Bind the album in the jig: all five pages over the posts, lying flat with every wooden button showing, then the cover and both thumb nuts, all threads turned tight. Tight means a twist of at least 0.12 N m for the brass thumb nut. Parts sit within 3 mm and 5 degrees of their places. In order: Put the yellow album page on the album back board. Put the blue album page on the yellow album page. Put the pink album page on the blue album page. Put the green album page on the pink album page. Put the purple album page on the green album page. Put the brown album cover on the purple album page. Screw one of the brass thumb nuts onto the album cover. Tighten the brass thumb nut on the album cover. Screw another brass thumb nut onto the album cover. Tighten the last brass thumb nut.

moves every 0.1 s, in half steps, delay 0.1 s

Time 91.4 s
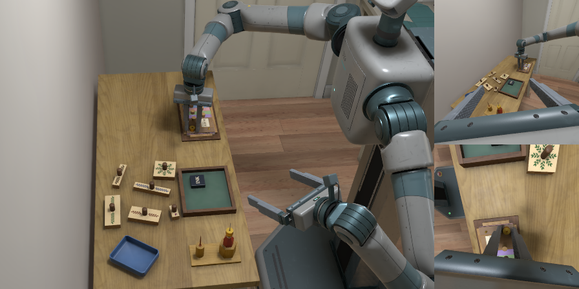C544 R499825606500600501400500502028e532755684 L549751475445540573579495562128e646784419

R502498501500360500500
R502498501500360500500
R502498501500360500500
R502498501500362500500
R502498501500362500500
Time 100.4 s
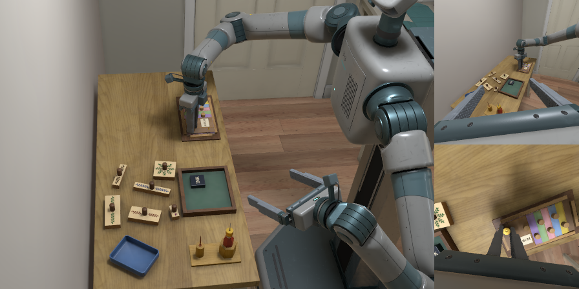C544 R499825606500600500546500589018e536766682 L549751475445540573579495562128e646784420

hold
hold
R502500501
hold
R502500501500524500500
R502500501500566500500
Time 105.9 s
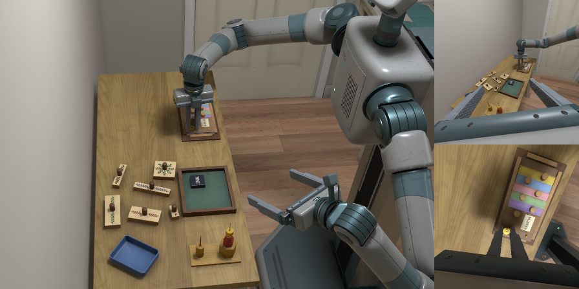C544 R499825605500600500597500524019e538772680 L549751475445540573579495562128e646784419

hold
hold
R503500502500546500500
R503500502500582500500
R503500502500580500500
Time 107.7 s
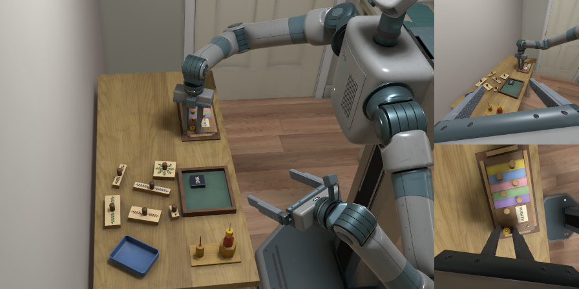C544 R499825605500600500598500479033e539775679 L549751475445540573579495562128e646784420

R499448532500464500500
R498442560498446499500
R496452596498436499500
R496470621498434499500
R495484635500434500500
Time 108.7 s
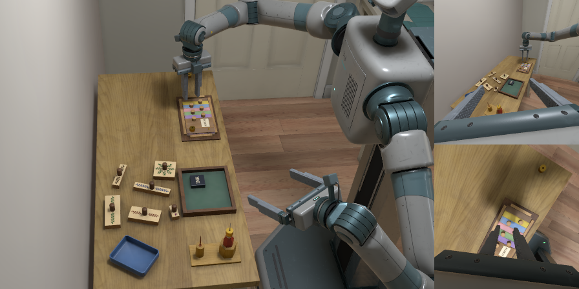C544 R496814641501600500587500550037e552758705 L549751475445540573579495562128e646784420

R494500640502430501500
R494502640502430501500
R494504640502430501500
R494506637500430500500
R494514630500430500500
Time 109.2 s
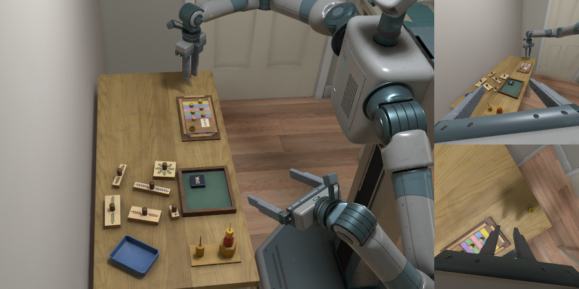C544 R495815670501600500553500585037e565749717 L549751475445540573579495562128e646784420

R496524614500432500500
R497534582502444501500
R500538547502458501500
R501528518502474501500
hold
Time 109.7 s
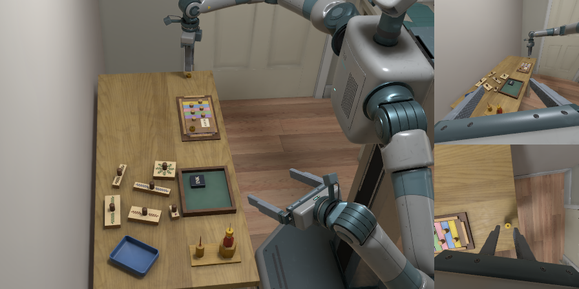C544 R493820692501600500512500599037e572746721 L549751475445540573579495562128e646784420

hold
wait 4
R501498498
hold
hold
R501512498499500502500
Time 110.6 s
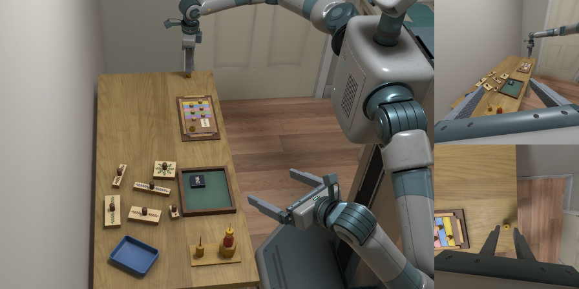C544 R493822692501600501506499600037e572746721 L549751475445540573579495562128e646784420

R501528498
R501544498
R501544498
R500534500
hold
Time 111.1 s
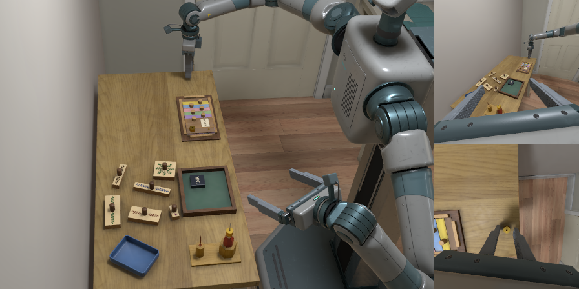C544 R493829692500600500506500600037e572748721 L549751475445540573579495562128e646784420

hold
R503500500
R503498500500500500495
hold
R503498500500500500495
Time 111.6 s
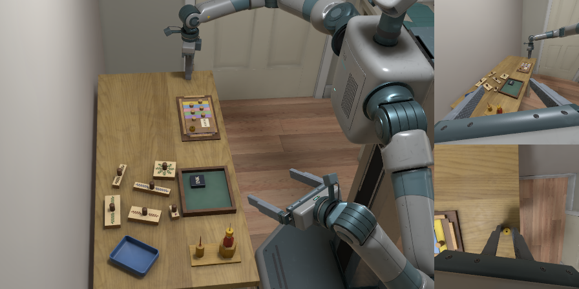C544 R493831692500600500506500600032e572749720 L549751475445540573579495562128e646784420

hold
R503498500500500500495
hold
R502498501500500500495
hold
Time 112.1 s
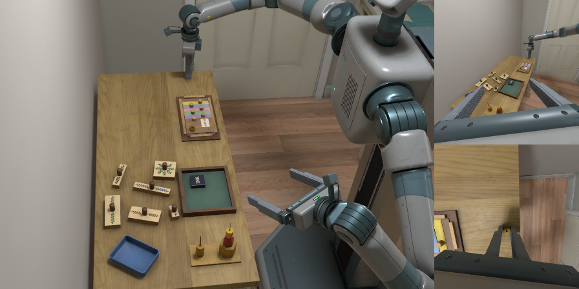C544 R493830692500600500506500600019e572749720 L549751475445540573579495562128e646784420

R500498500500500500495
hold
R501498498500500500495
R503498500
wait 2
R503482500500484500500
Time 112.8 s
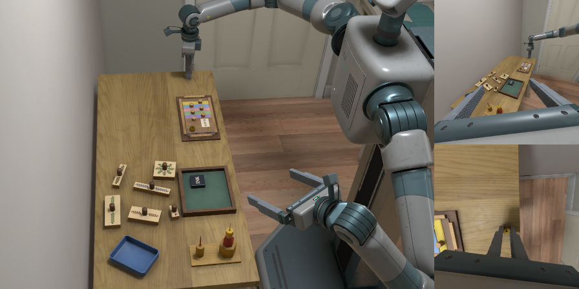C544 R493831692500600500506500600018e572749720 L549751475445540573579495562128e646784420

R501464498500464500500
R502436494499432502500
R505418484500404500500
R512422457500382500500e496472505
R519438427500368500500e487484498
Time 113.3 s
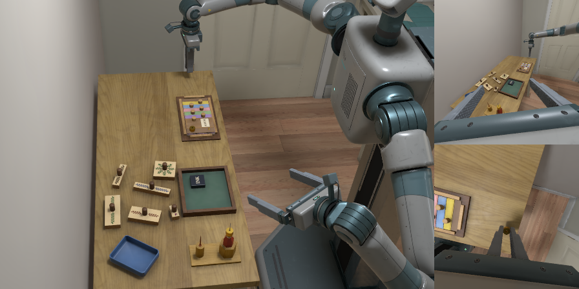C544 R493821691500600500467500594018e572746721 L549751475445540573579495562128e646784420

R526460397500362500500e477494491
R530474381498360499500
R532484372498360499500
R531488369500360497500
R531490369500360500500
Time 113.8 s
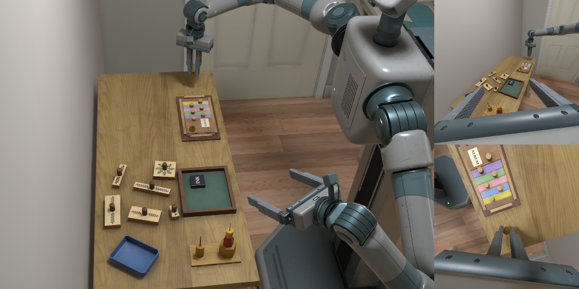C544 R498813669500600500403500524018e568745720 L549751475445540573579495562128e646784419

R530490371500360500500
R530492381498360499500
R528494391498360499500
R526496400498362499500
R524496403500362500500e443510453
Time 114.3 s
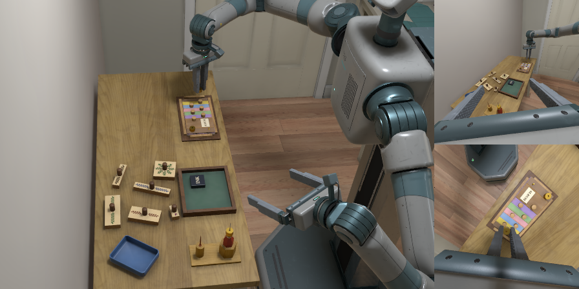C544 R504812644500600500428500431018e558749712 L549751475445540573579495562128e646784419

R525498404500360500500
R524498403500360500500
R524500403500360500500
R524498403500362500500
R523500408500366500500
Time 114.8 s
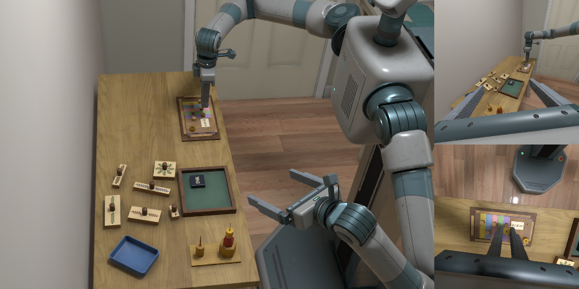C544 R509812624500600500519500402018e546752702 L549751475445540573579495562128e646784419

R521500414498374499500
R519502430498398499500
R515500449498424499500
R508500471499456502500
R504498488
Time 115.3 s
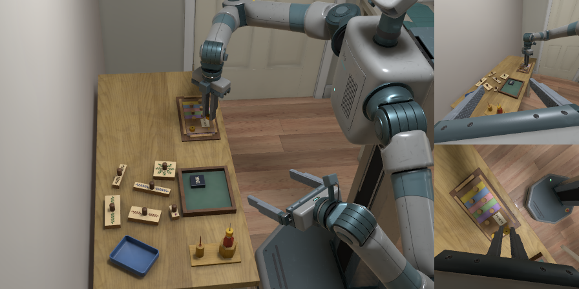C544 R513812608500600500582500443018e536753690 L549751475445540573579495562128e646784419

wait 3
R503498502500500500500
R503500502
R503510502
R503522502
R502538504
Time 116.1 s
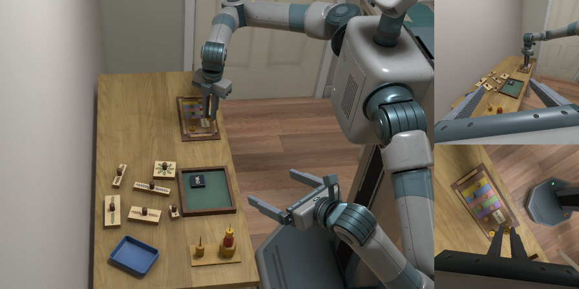C544 R513813607500600500585500447018e536754689 L549751475445540573579495562128e646784419

R502546504
R502544504
R503536502
R503526502
R503522502
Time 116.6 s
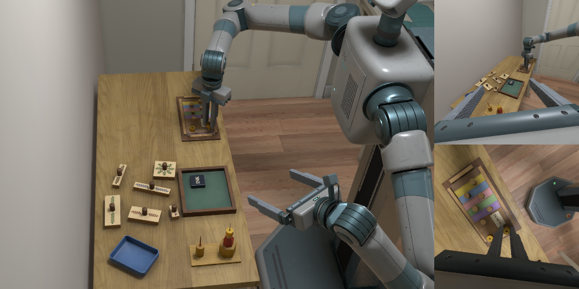C544 R514821608500600500585500447018e537758689 L549751475445540573579495562128e646784419

R502514501
hold
hold
R502500501500544500500
R502500501500590500500
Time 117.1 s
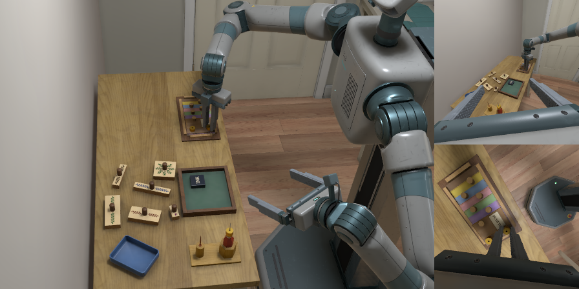C544 R514824608500600500585500447018e538759689 L550751475445540573579495562128e646784419

R502500501500628500500
R502500501500640500500
R502502501500642500500
R502502501500642500500
R502502501500642500500
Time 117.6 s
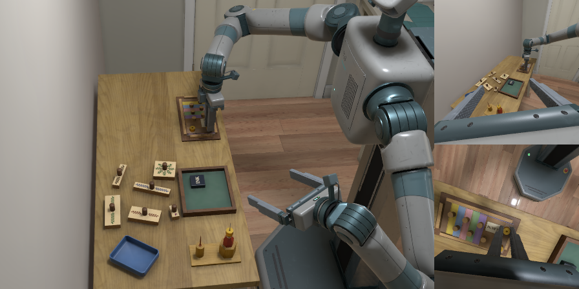C544 R514824608500600500523500403018e539763688 L549751475445540573579495562128e646784419

R502502501500642500500
R502502501500644500500
R502502501499644502500
R500502503499644502500
R500502503499642502500
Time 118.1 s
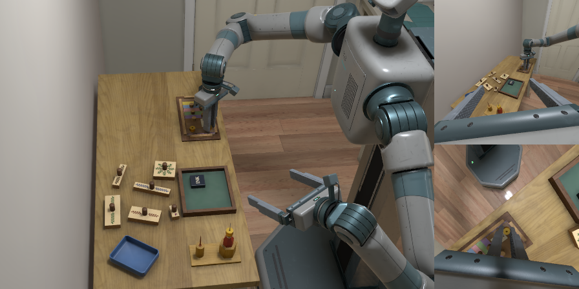C544 R514824608500600500429500429018e541770687 L549751475445540573579495562128e646784419

R500502503498642499500
R502502501500642500500
R502502501500642500500
R503502502500642500500
R503502502499644502500
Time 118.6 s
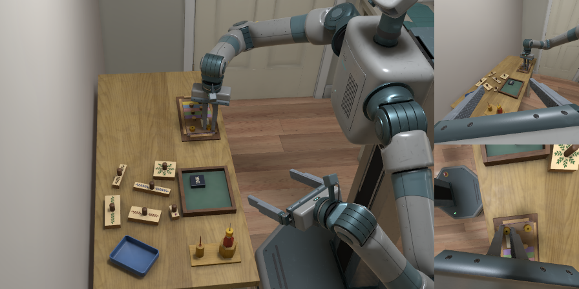C544 R514824608500600500403500523018e544777684 L549751475445540573579495562128e646784419

R503502502499644502500
R503502502500642500500
R503502502500642500500
R503502502500642500500
R503502502500644500500e511528481
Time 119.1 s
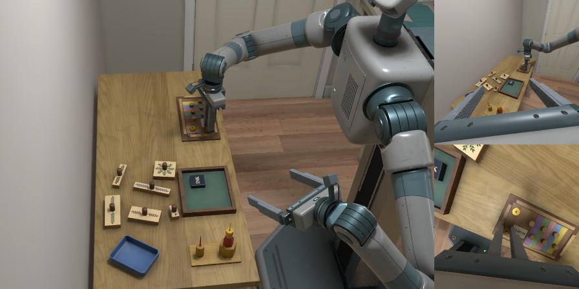C544 R514824608500600500468500595018e547785680 L549751475445540573579495562128e646784419

R502502501500642500500e505514489
R502502501498642499500e501502498
R503502500498642499500e500502500
R503502500500644500500e500502500
R503502500500644500500e500502500
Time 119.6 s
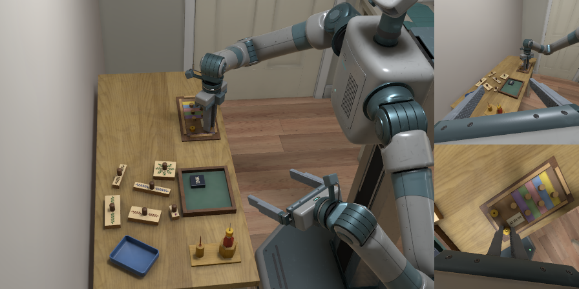C544 R514824608500600500564500577018e549788678 L550751475445540573579495562128e646784420

R503502500500636500500e501502498
R503502500500596500500
R502502501500552500500
hold
hold
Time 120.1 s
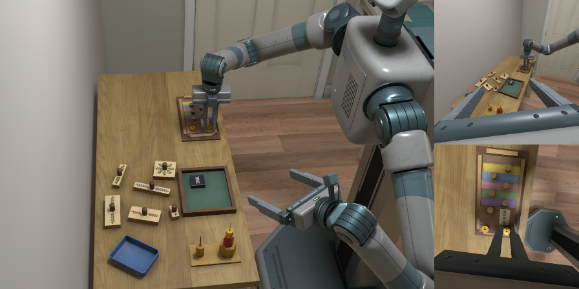C544 R514824608500600501600500506018e549789678 L549751475445540573579495562128e646784420

R502502501499502502500
hold
hold
hold
R501500498500456500510e475444534
R501500498500412500500e453390557
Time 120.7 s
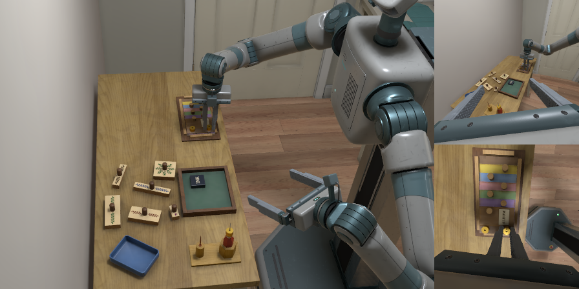C544 R514824608500600500600500504018e549789678 L549751475445540573579495562128e646784420

R502500501500376500500e446362564
R504498505498366499500
R504498505498364499500
R503498502498364499500e485454514
R502498501500364500500
